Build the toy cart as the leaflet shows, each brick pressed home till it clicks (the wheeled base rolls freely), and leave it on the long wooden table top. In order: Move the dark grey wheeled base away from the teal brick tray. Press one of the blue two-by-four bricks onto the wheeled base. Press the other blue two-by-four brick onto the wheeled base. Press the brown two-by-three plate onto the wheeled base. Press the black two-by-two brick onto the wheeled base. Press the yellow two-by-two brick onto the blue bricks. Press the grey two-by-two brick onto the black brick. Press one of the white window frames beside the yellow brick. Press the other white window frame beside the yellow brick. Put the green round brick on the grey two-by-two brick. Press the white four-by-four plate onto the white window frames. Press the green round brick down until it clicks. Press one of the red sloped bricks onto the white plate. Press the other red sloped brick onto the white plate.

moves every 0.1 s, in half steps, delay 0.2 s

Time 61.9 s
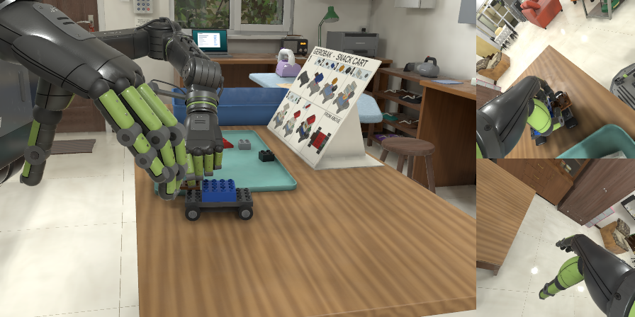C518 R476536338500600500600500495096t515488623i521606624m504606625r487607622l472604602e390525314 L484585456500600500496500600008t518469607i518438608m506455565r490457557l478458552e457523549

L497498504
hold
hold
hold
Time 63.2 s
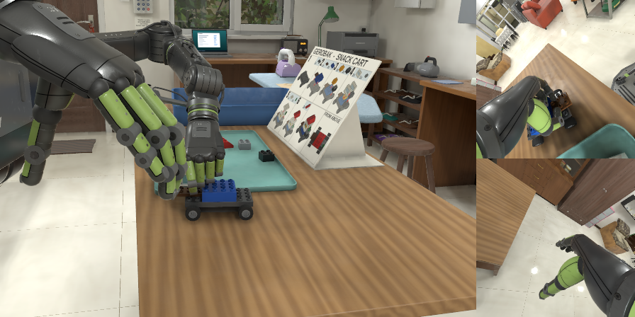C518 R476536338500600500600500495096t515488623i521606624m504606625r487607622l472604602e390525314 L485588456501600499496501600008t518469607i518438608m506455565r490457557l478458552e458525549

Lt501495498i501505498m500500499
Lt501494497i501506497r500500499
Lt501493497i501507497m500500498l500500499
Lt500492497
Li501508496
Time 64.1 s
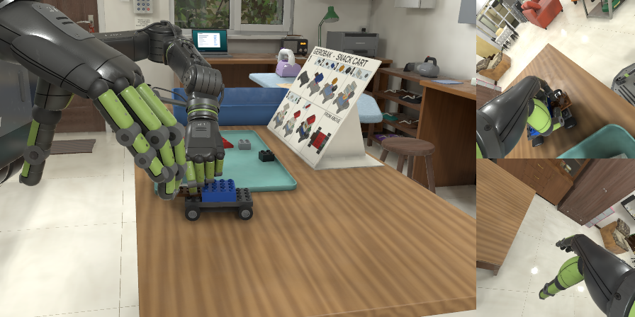C518 R476536338500600500600500495096t515488623i521606624m504606625r487607622l472604602e390525314 L485588456501600499496501600008t518469607i518438608m506455563r490457556l478458551e458525548

L498496500t501496498i501503498
Lt500496498m500500501r500500501l501500501
L500500500
L500502502m500500502
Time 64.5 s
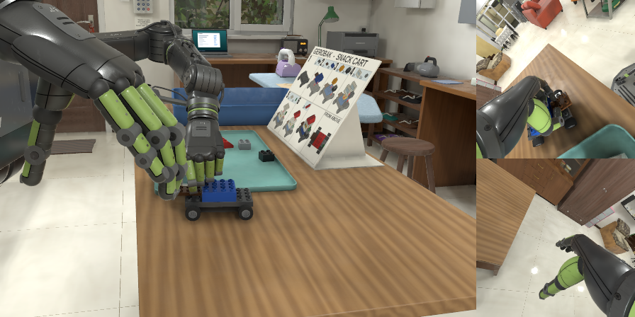C518 R476536338500600500600500495096t515488623i521606624m504606625r487607622l472604602e390525314 L485588456500600499496501600008t518469607i518438607m506455563r490457556l478458551e458525548

L498504502
hold
Li500505498
Lm500500499
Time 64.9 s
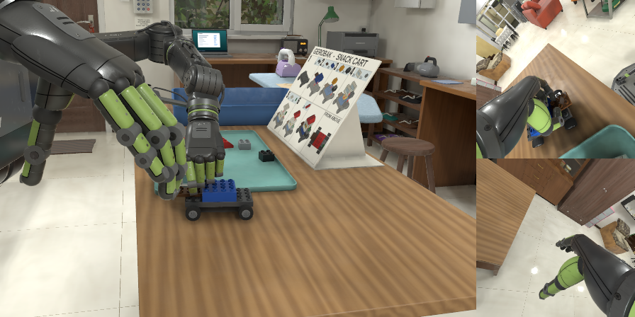C518 R476536338500600500600500495096t515488623i521606624m504606625r487607622l472604602e390525314 L485588455501600499496501600008t518469606i518437607m506455565r490457557l479458552e458525548

Lt501495498i501506497r500500499
Li501505498m500500498l500500499
Li501506498
Li501505498
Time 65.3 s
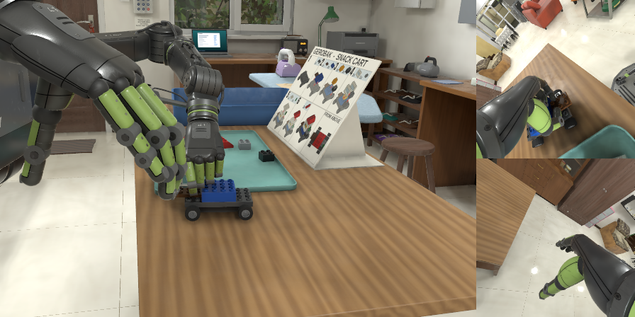C518 R476536338500600500600500495096t515488623i521606624m504606625r487607622l472604602e390525314 L485588455500600499496501600008t518469606i518438607m506455564r490457557l479458552e458525548

Li501506497
Li501505498
L500504502t500498499i500502499
L500508502t500501500i500499500
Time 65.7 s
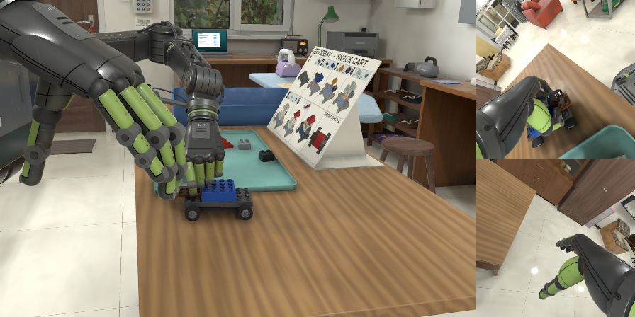C518 R476536338500600500600500495096t515488623i521606624m504606625r487607622l472604602e390525314 L485588455501600499496501600008t518469606i518438607m506455563r490457556l478459551e458525548

L500512502
L498516502
L498518502t500500501i500500501
L500518502
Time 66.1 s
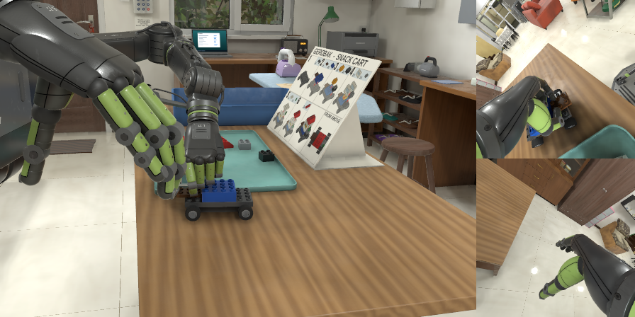C518 R475536338500600500600500495096t515488623i521606624m504606625r487607622l472604602e390525314 L485589455501600499496501600008t518470606i518437606m506455563r490457556l478459551e458526548

Li500499501m500501511r500502510l501502509
Lt500498500i500502500m500501510r500502509l501502508
Lt500496499i500504499m500500505r500501504l500501503
Lt500495499i500505499m500500497r500500497l500500498
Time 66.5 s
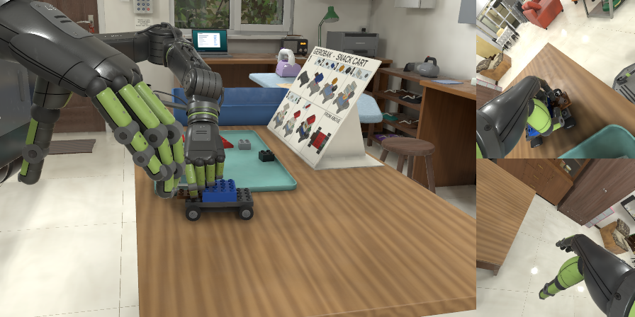C518 R475536338500600500600500495096t515488623i521606624m504606625r487607622l472604602e390525314 L485589455501600499495501600008t518469605i518437606m506456565r490458558l479459553e458526548

Li501505499m500500497r500500497
Lm500500497r500500497l501499498
Lt500496499i500504499
L498512502t500499500i500501500m500500499r500499500l500501500
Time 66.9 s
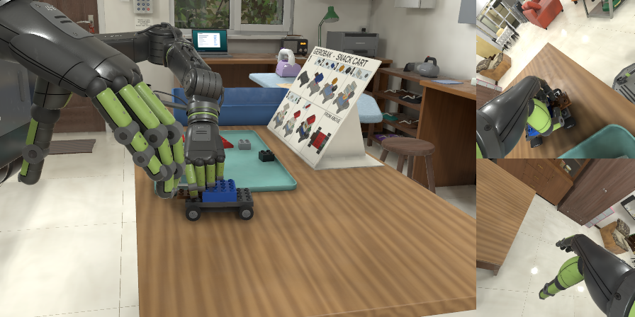C518 R475536338500600500600500495096t515488623i521606624m504606625r487607622l472604602e390525314 L485589456501600499495501600007t518469605i518437606m506456569r490460561l479461556e458526548

L498506502t500501500i500499500m500500502r500500501l500501501
L498504500m500500502
L498502500l500500501
L498500502
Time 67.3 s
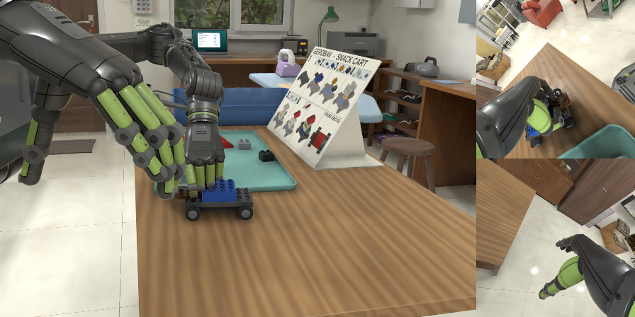C518 R475536338500600500600500495096t515488623i521606624m504606625r487607622l472604602e390525314 L485590456501600499496501600008t518469605i518437606m506456569r490459561l479461555e458526548

Li500500501
L500498502
L500494502t500500501
L500482502
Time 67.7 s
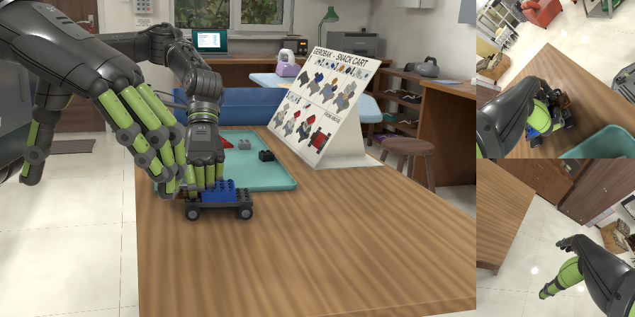C518 R476536338500600500600500495096t515488623i521606624m504606625r487607622l472604602e390525314 L485590455500600499496501600009t518470605i518437606m506456569r490459561l478461556e458526548

L498468502m500500501r500500501l500500501
L498456502t500501500m500500503r500500502l500500502e495474503
L498452502i500499501m500500504
L498456502t500501501r500500502l501500502
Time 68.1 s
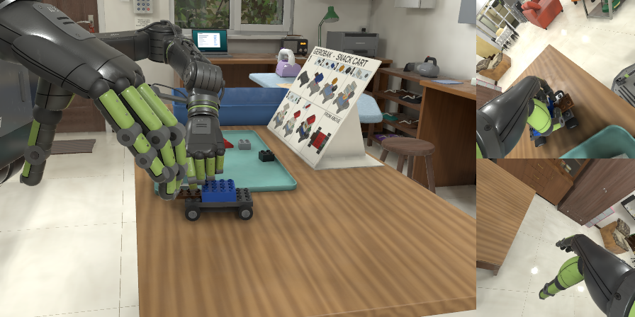C518 R476536338500600500600500495096t515488623i521606624m504606625r487607622l472604602e390525314 L485585455501600499496501600009t518470606i518436607m506456570r490459562l478461557e458525548

L498466502r500500502
L500480502m500500501r500500502
Lr500500502l500500501
hold
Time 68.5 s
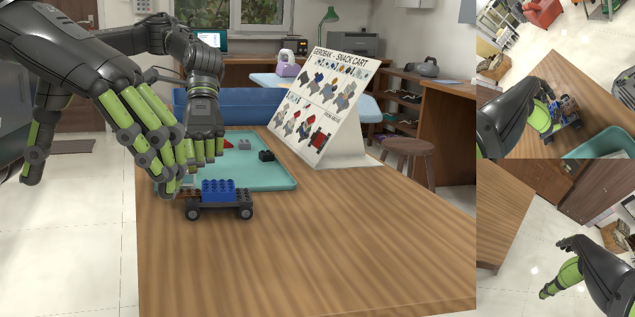C518 R476536338500600500600500495096t515488623i521606624m504606625r487607622l472604602e390525314 L485577455501600499496501600010t518471606i518436607m506456573r490460565l479461559e457520549

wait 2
Lt500501501i499498502
Lt500507509i497490511
Lt501521517i497475517
Lt500530516i498468513
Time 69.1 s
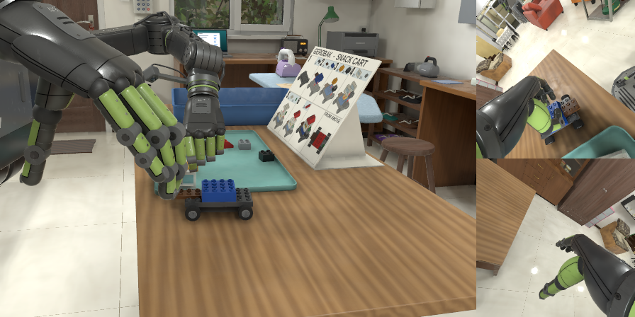C518 R476536338500600500600500495096t515488623i521606624m504606625r487607622l472604602e390525314 L485576455500600499496501600011t518472607i517434609m506456574r490460566l479461560e457520549

Lt499530508i500474505
Lt498520500
Lt497511498i500493499
Li500497499
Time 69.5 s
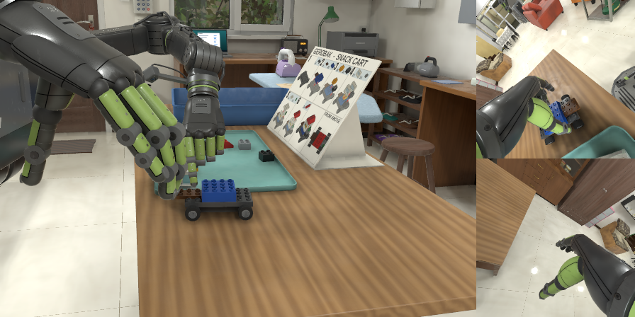C518 R476536338500600500600500495096t515488623i521606624m504606625r487607622l472604602e390525314 L485576455500600499496501600063t517505625i515399625m506456574r490460566l479461560e457520549

hold
hold
L510490524500498500500t500488501i500512501
L523482551500494500500t500484501i500512501
L534476578500492500500t500485501i500514501e465500542
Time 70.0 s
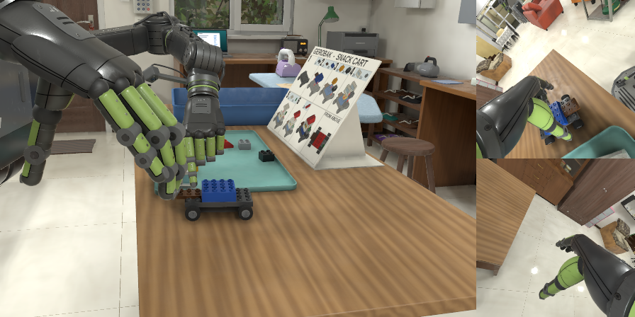C518 R476536338500600500600500495096t515488623i521606624m504606625r487607622l472604602e390525314 L485576455500600499496501600071t515512623i515395624m506456574r490460566l479461560e457520549

L541476593500490500500t500492500e461500543
L548480603500488500500t501489500i501513500m500500499r500500499l500500499e459506543
L550490609500488500500t500496500i500503500m500500501r499500500l501500500e462510538
L552498610500488500500t500495500i500503500m500500501e468512530
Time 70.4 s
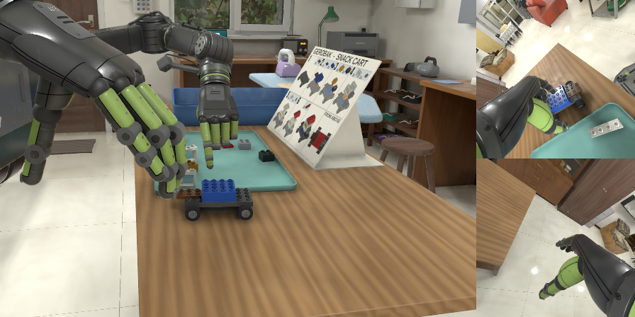C518 R476536338500600500600500495096t515488623i521606624m504606625r487607622l472604602e390525314 L492572470501600499490501599047t515495624i515411626m506456574r490460566l479461560e450520557

L554502610502488500500t500501500i500498500r500500501e475512522
L552506612502488500500t500501500e481510517
L550510609500488500500e486508512
L549512605500488500500
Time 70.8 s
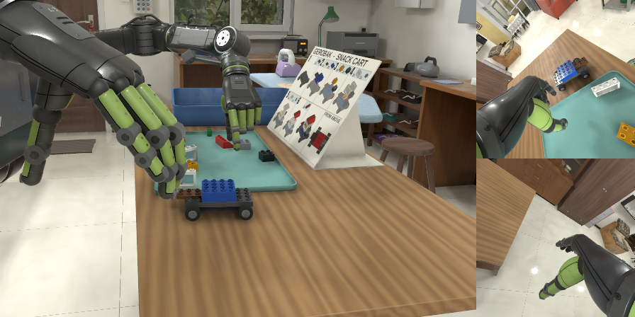C518 R476536338500600500600500495096t515488623i521606624m504606625r487607622l472604602e390525314 L506572497500600499480501598039t515490624i515416626m506456575r490460566l479461560e442524565

L546514600502490500500
L540518587502490500500
L535520574502492500500
L529518561502494498500
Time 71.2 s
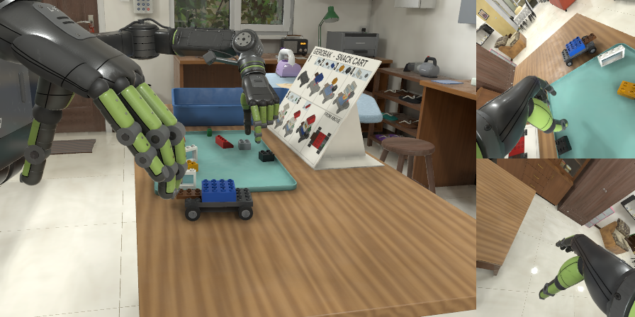C518 R476536338500600500600500495096t515488623i521606624m504606625r487607622l472604602e390525314 L515574518500600499472501596040t515491624i515415626m506456575r490460566l479461560e441526566

L523518549
L516516536
L510514524
L504508511
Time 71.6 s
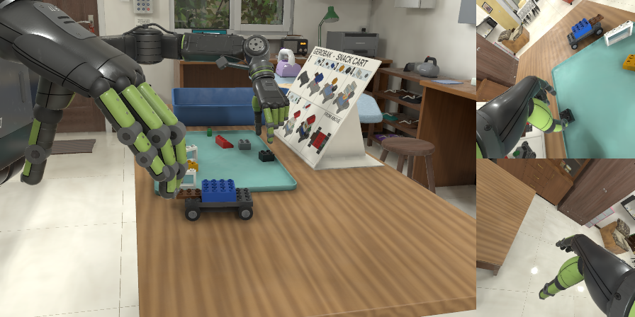C518 R476536338500600500600500495096t515488623i521606624m504606625r487607622l472604602e390525314 L522579532500600500468500595040t515491624i515415626m506456575r490460566l479461560e444528564

L499502504500498500500
hold
hold
hold
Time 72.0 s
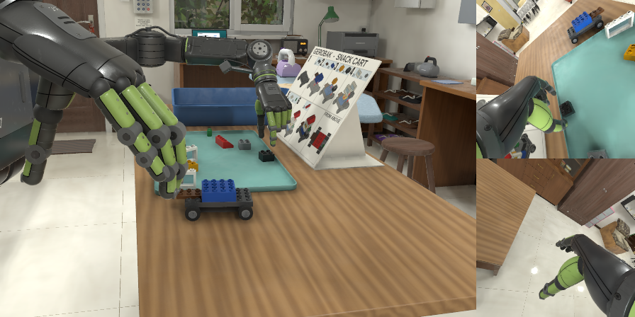C518 R476536338500600500600500495096t515488623i521606624m504606625r487607622l472604602e390525314 L524581535500600500467500595040t515491624i515415626m506456575r490460566l479461560e445530562

hold
hold
L500496498
hold
L498498500
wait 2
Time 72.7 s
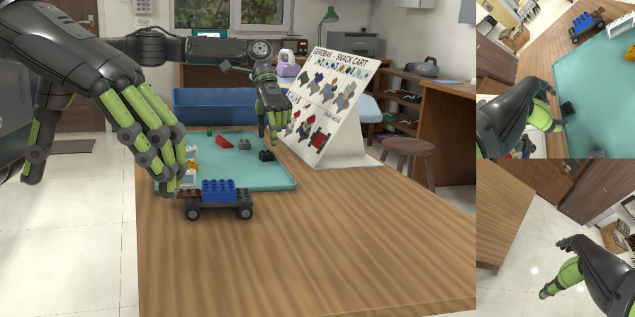C518 R476536338500600500600500495096t515488623i521606624m504606625r487607622l472604602e390525314 L524581535500600500467500594040t515491624i515415626m506456575r490460566l479461560e445530562

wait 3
L498512500500502500500t500495500i500504500e503498496
L498526500500504500500
L498532500i500504500
L498530502t500497500i500505500
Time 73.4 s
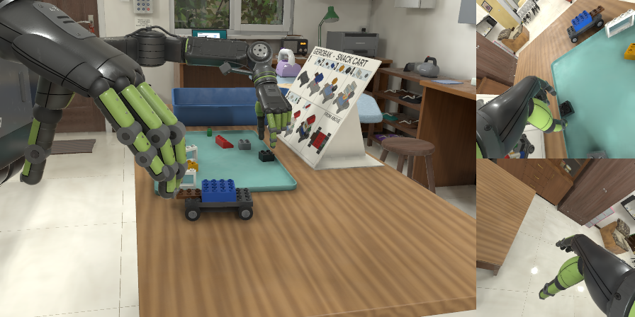C518 R476536338500600500600500495096t515488623i521606624m504606625r487607622l472604602e390525314 L524583535500600500468500595037t515489624i515417626m506456575r490460566l479461560e446529562

L498524500t500497500i500505500
L498518500t500497500i500505500
L498510500t500496500i500505500
L498504500t500496500i500505500
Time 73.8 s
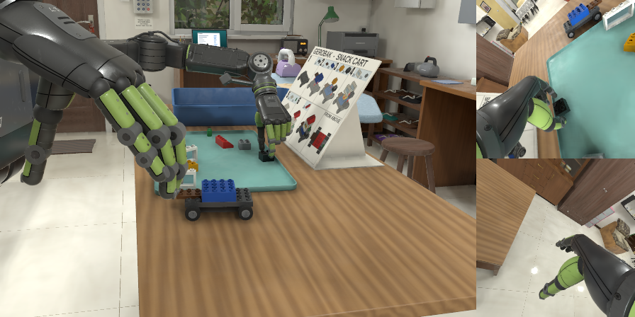C518 R476536338500600500600500495096t515488623i521606624m504606625r487607622l472604602e390525314 L524590535500600500469500595030t515484624i515423626m506456575r490460566l479461560e446532562

Lt500496500i500505500
Lt500496500i500505500
Lt500496500i500506500
Lt500496500i500506500
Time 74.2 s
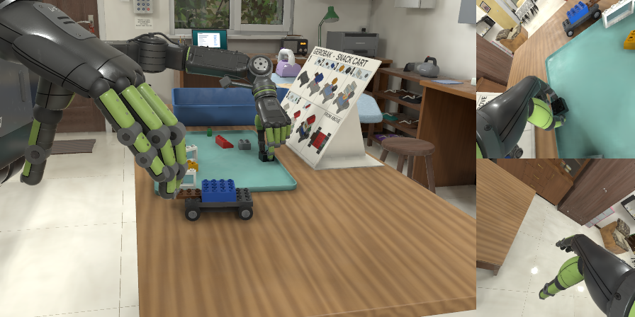C518 R476536338500600500600500495096t515488623i521606624m504606625r487607622l472604602e390525314 L524591534500600500469500595022t515480624i515429626m507456575r490460566l479461560e446533562

Lt500495500i500506500
Lt500497499i500503499
L498494502t500491498i501509497m500500498r500500498l500500498
L498480502t501485496i502515495m500500497r500500497l500500497
L497462493500502500500t501482496i502517495m500500497
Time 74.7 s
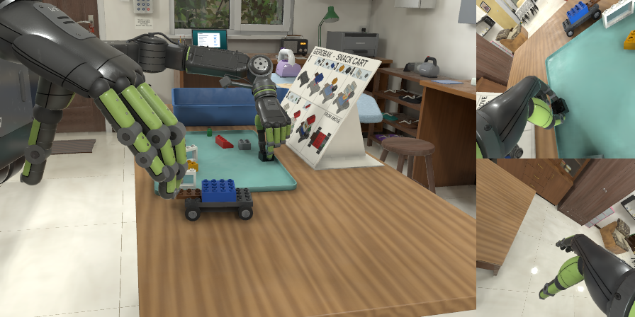C518 R476536338500600500600500495096t515488623i521606624m504606625r487607622l472604602e390525314 L524591534500600500469500595017t515477625i515434626m507456575r490460566l479461560e446533562

L491454464500506500500m500500497r500500497l501500497
L485454430500508500500m500500497r500500497e500476500
L481460405500508500500i503517495m500500497l501499498e503472496
L476468390500510500500m500500497r500500497l500500498
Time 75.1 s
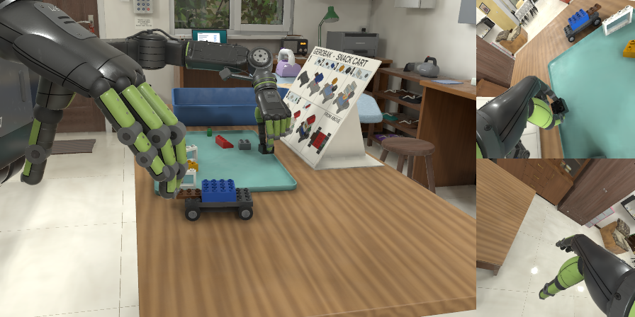C518 R476536338500600500600500495096t515488623i521606624m504606625r487607622l472604602e390525314 L523585531500600500471500596015t515476624i515435625m507456571r490460563l479461557e446531562

L475472383500510500500
L477470384500510500500m500500497r500500497l500500498
L477470384498510500500e528482471
L477472386498510500500m500500497r500499498l500499498e531480465
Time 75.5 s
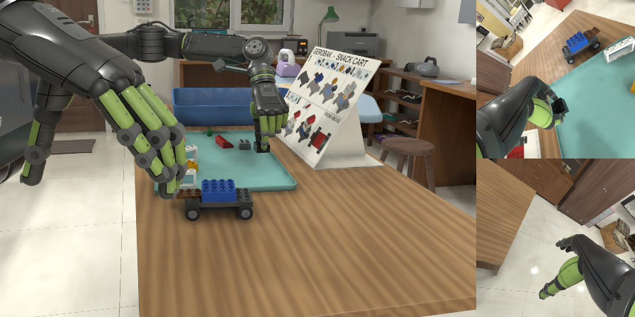C518 R476536338500600500600500495096t515488623i521606624m504606625r487607622l472604602e390525314 L519577508500600500478499597015t515476624i516435625m507456568r490460560l479461554e448526560

L476476390498510500500e532482461
L477482396498510500500m500499498l500499499e533484457
L479494406500508500500m500499498r499499499l500499499e531490457
L481504417500508500500e531496455
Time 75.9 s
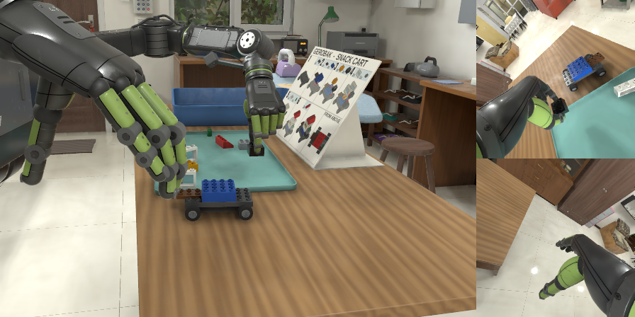C518 R476536338500600500600500495096t515488623i521606624m504606625r487607622l472604602e390525314 L514572482500600500485500599015t515476624i516435625m507456564r491459557l479460552e454522552

L484512434e523500464
L487514449498502500500r500498499l500499500
L491514464
L494514477
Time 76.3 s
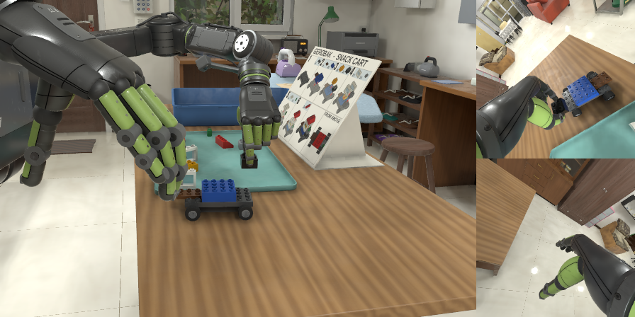C518 R476536337500600500600500495096t515488623i521606624m504606625r487607622l472604602e390525314 L510573463499600501491499600016t515476624i516435625m507455563r490458556l478459551e461520543

L498508489
hold
hold
L497498504
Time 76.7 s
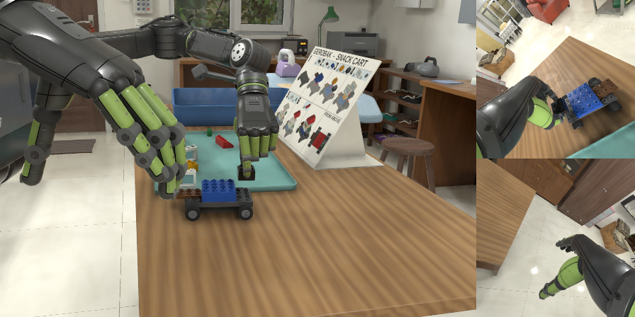C518 R476536338500600500600500495096t515488623i521606624m504606625r487607622l472604602e390525314 L509576457500600500491500600016t515476624i516435625m507455563r490457556l478458551e463522540

hold
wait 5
L497498504
hold
hold
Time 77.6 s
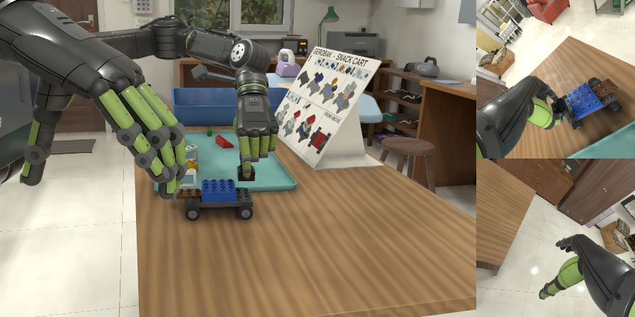C518 R476536338500600500600500495096t515488623i521606624m504606625r487607622l472604602e390525314 L509576457500600500491500600016t515476624i516435625m507455563r490457556l478458551e463522540

hold
L498512500
L496526497
L496528499502500500500
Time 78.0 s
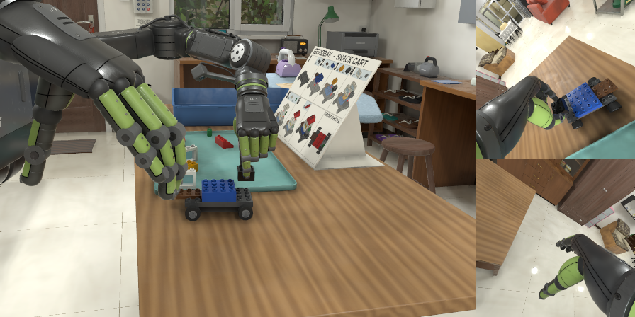C518 R476536338500600500600500495096t515488623i521606624m504606625r487607622l472604602e390525314 L509576457500600500491500600016t515476624i516435625m507455563r490457556l478458551e463522540

L498522502
hold
L498502502
Lt502483496
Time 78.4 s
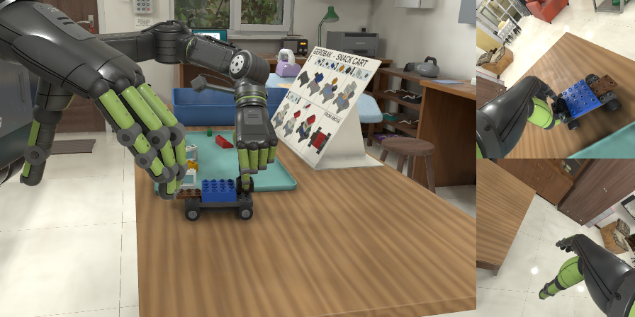C518 R476536338500600500600500495096t515488623i521606624m504606625r487607622l472604602e390525314 L509582457499600501491499600016t515476624i516435625m507455563r490457556l478458551e463524539

hold
hold
L498502502498500500500
L496504499
L496504499
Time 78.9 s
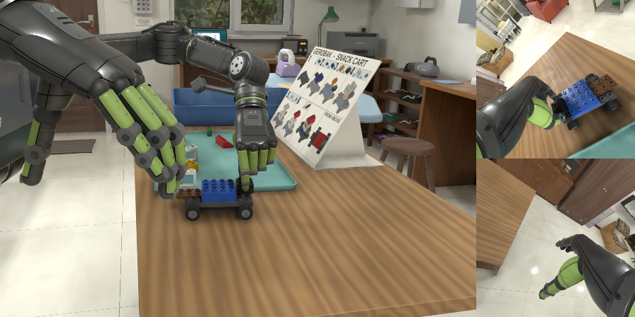C518 R476536338500600500600500495096t515488623i521606624m504606625r487607622l472604602e390525314 L509582457500600501491499600016t515476624i516435625m507455563r490457556l478458551e463525539

L496502499
L498502502
L498502502
hold
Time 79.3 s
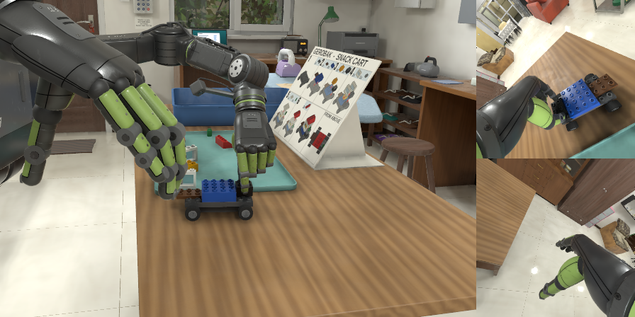C518 R476536338500600500600500495096t515488623i521606624m504606625r487607622l472604602e390525314 L508583457500600500491500600016t515476624i516435625m507455563r490457556l478458551e463525540

L498502502
hold
hold
hold
L498498502
